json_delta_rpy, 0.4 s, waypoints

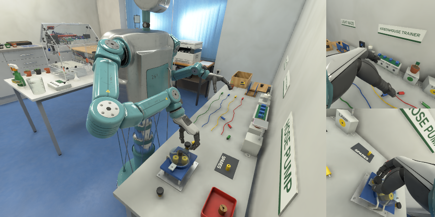R 396 -162 111, 0 0 -100, 99 -12 0, 33, tips 15 22 124, 24 71 126, 7 70 125. L 396 343 202, 66 -40 -63, -59 -80 -11, 96, tips 15 12 123, 21 -106 124, 4 -106 125. Base. Camera 572 -658 575, -46 74 -49, 83 55 4

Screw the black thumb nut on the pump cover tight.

{"right": {"position": {"x": -0.8, "y": -1.2, "z": 0.3}, "rotation": {"roll": 0.3, "pitch": 0.6, "yaw": 50.0}, "grip": 0.35, "thumb": {"thumb_x": 0.3, "thumb_y": -0.4, "thumb_z": 0.0}, "index": {"index_x": 0.0, "index_y": 0.1, "index_z": 0.0}, "middle": {"middle_x": 0.0, "middle_y": 0.1, "middle_z": 0.0}}, "left": {"position": {"x": 0.0, "y": -0.1, "z": 0.0}}, "base": {"forward": -0.1, "left": 0.0, "turn_left": 0.0}}
